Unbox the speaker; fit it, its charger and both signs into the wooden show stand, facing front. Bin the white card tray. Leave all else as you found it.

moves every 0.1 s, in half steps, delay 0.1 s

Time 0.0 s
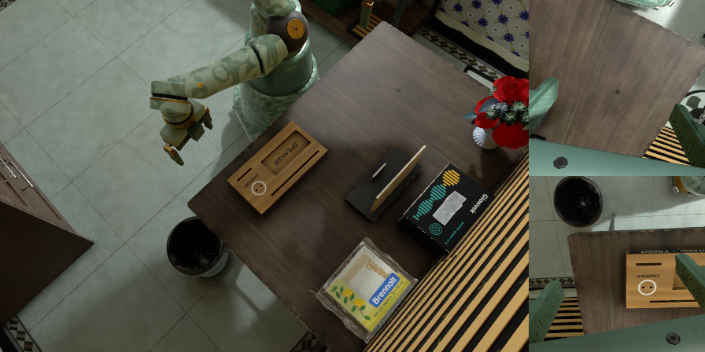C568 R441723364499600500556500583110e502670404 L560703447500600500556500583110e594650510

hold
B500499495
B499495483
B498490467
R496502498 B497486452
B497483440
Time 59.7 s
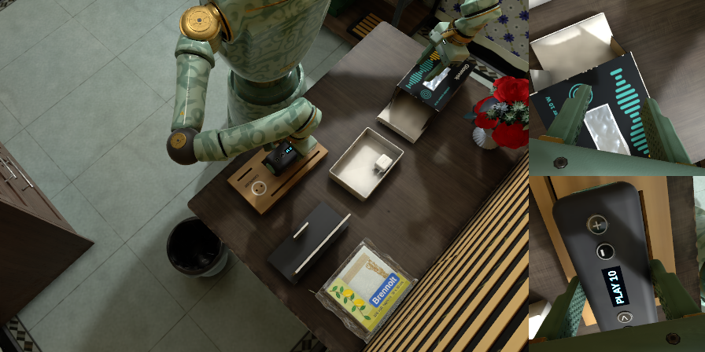C568 R503755373486598511432482571062e440712358 L599741425467594492477500597050e626703500

hold
hold
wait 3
R501498502
hold
hold
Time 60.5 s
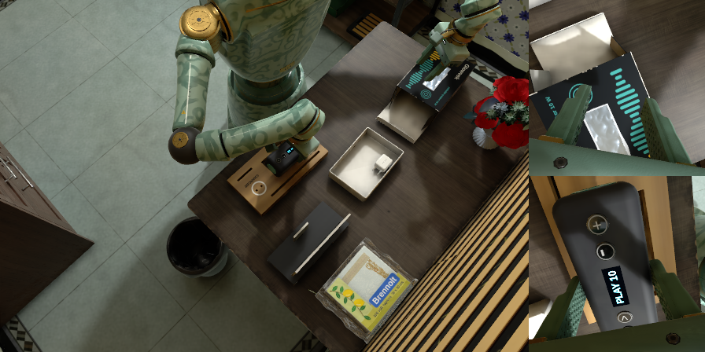C568 R504755373486598511432483572062e441712358 L599741425467594492477500597050e627703500

R498498501
hold
R490504511
R474516527
R471526529500502500500
R483526517
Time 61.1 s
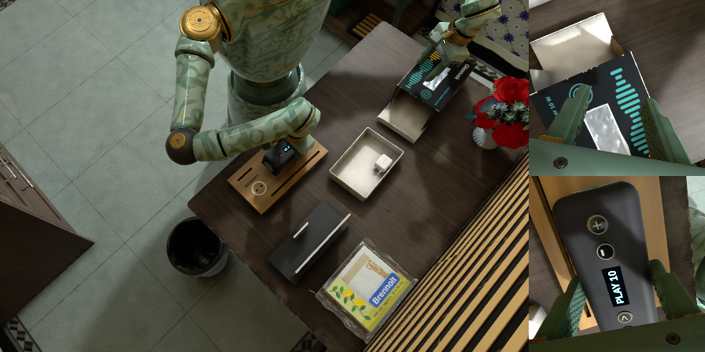C568 R500759377486599510433483572062e437715359 L599741425467594492477500597050e626703500

R499516505
R508504502
R511498503
R509496504
R505498504497500495500
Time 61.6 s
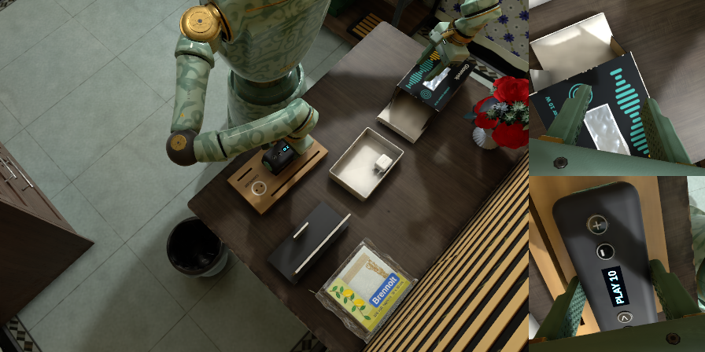C568 R501761378486598511433483572062e438716359 L599741425467594492477500597050e626703500

R500502504494500490500e484522508
R495508503492500484500
R490512503491498482500
R489512502492498484500
R489512502497500488500
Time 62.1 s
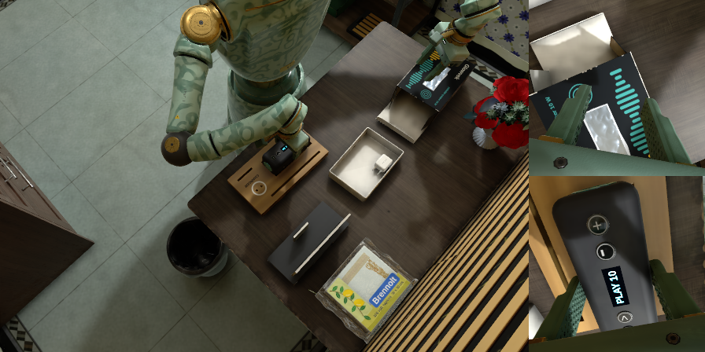C568 R500763379500600502431498572062e431723362 L599741426467594492477500597050e626703500

R490516499502502492500
R492520498
hold
R495516499
hold
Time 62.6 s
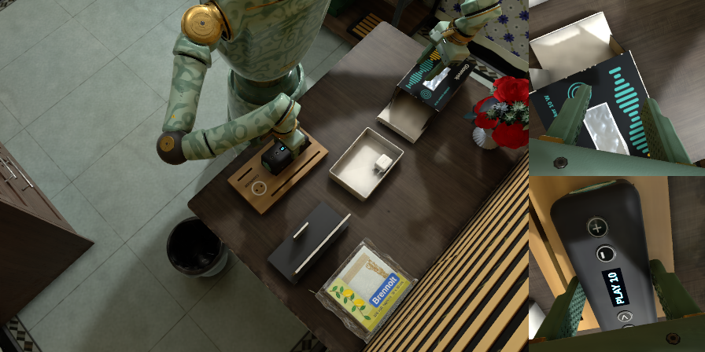C568 R500764379503600503431500572062e429724363 L600741426467594492477500597050e626703500

hold
R492506498
R493494497
R501480490505500504500
R514464485511500510500
R523456477515500517500
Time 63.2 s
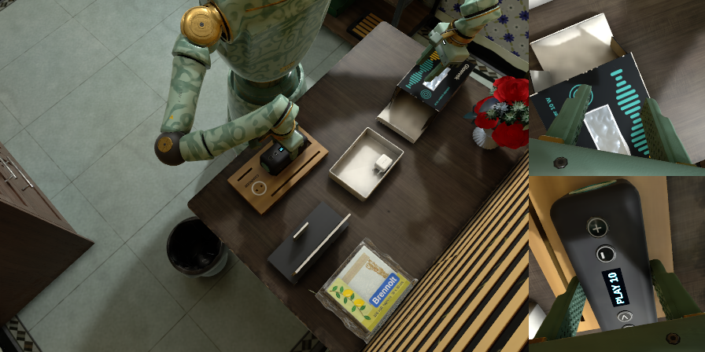C568 R499762377501600506431496572062e430721362 L599741425467594492478500597050e626703500

R527454472516502519500
R516470481
R506486494
R498496501500500500500
hold
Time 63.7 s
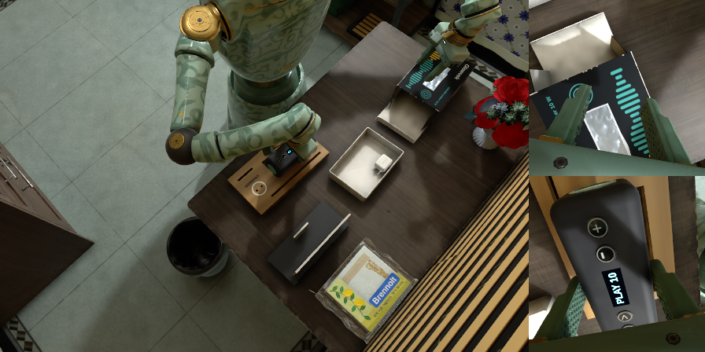C568 R504755373491599514433484572062e438714359 L599741425467594492477500597050e626703500

hold
R485510514500502500500
R472522526500504500500
R476526522
R492522510
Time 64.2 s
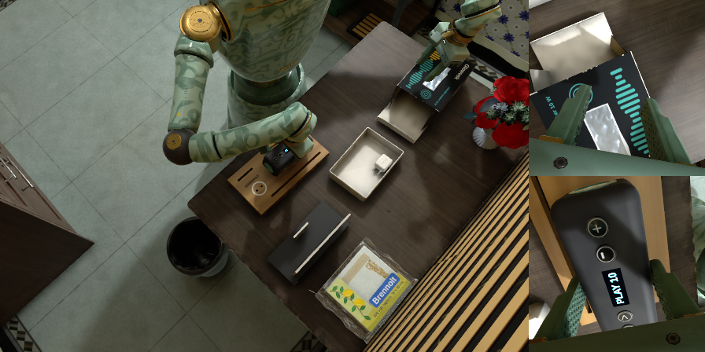C568 R500758376492599515434483573062e434717360 L599741425467594492477500597050e626703500

R504512502
R510502501
R511496503
R509496504
R505500504496500493500
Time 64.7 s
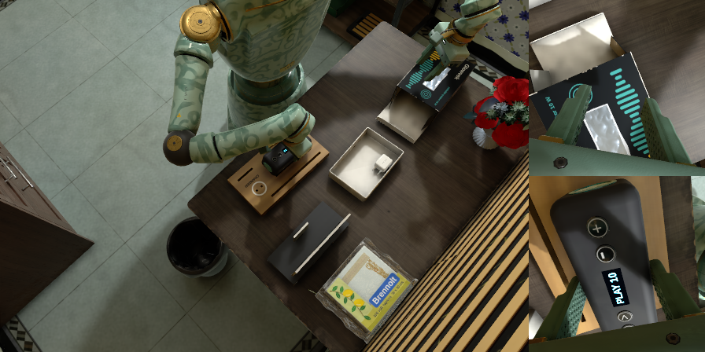C568 R501761377491598515434483573062e436718360 L599741425467594492477500597050e626703500

R499504503492500486500
R492510502489500481500
R489516502491500482500e459538517
R491518501495500487500e468534517
R491512501497500490500e473520514
